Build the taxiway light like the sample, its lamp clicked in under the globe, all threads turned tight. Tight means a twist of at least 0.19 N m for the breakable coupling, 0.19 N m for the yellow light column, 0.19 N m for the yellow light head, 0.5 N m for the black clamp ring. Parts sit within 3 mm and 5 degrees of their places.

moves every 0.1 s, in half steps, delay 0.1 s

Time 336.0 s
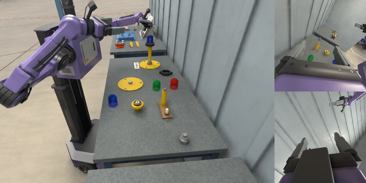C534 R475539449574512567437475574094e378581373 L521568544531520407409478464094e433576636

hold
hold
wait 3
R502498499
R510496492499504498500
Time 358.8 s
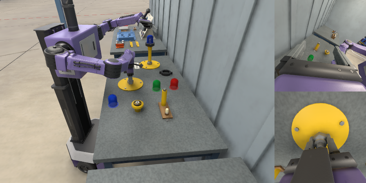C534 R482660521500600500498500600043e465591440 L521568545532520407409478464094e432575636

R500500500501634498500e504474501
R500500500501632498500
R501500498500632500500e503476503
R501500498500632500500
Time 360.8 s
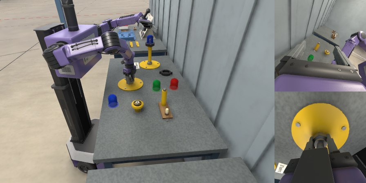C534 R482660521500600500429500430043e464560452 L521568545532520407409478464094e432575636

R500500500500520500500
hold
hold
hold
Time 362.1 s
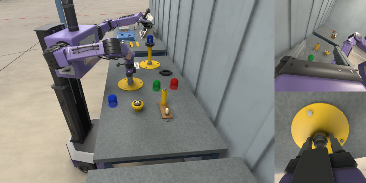C534 R482660521500600500501500400062e466567448 L521568545532520407409478464094e432575636

R500502500500374500500
R500500500500374500500e502538484
R500500500500374500500e500536484
R498500499500374500500
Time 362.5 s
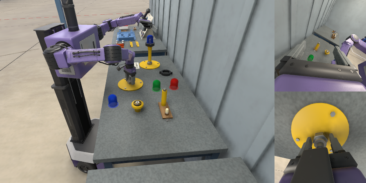C534 R482660521500600500570500429062e466573444 L521568545532520407409478464094e432575636

R500500500500374500500e499534489
R500500500501374498500e499532489
R500500500501374498500e497534487
R498502499501374498500e497534489
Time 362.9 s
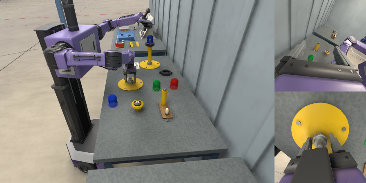C534 R482660521500600500600500497062e466579442 L521568545532520407409478464094e432575636

R500500500500374500500e496530491
R500500500498374499500e495534495
R500500500498374499500
R500500500500374500500e495528495
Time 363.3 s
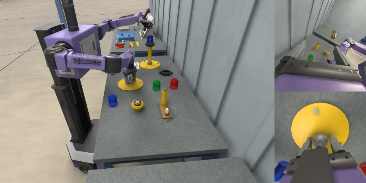C534 R482660521500600500575500566062e465585441 L521568545532520407409478464094e432575636

R500500500500374500500e495530497
R500500500500380500500
R500500500501414498500
hold
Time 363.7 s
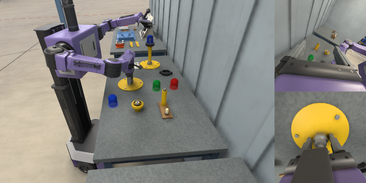C534 R482660521500600500509500600062e465590440 L521568545532520407409478464094e432575636

hold
R500500500500500500460
R501500498500500500460
R501500498500500500460
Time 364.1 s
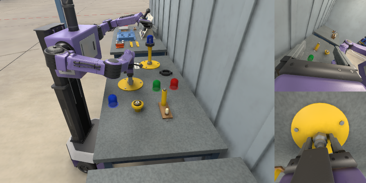C534 R482660521500600500490500599054e464591440 L521568545532520407409478464094e432575636

R500500500500500500490
R500500500500500500490
R500500500500500500490
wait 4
R500500500500542500500e501494502
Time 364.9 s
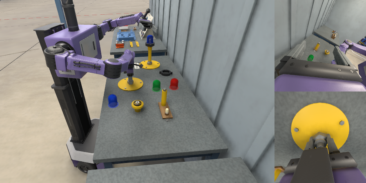C534 R482660521500600500490500599043e464591440 L521568545532520407409478464094e432575636

R500500500500586500500e503486503
R500500500500620500500
R500500500500626500500e505474505
R500500500500626500500
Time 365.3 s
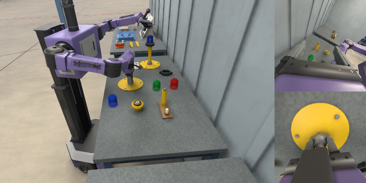C534 R482660521500600500529500596043e465589440 L521568545532520407409478464094e432575636

R500500500500628500500e503476505
R500500500500628500500
R500500500500628500500e503470505
R500500500502628501500e503470505
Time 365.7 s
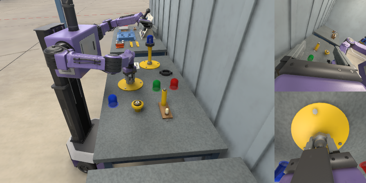C534 R482660521500600500587500549043e466584441 L521568545532520407409478464094e432575636

R500500500502628501500
R500500500500628500500e501468511
R500500500500626500500
R500500500500626500500e499470510
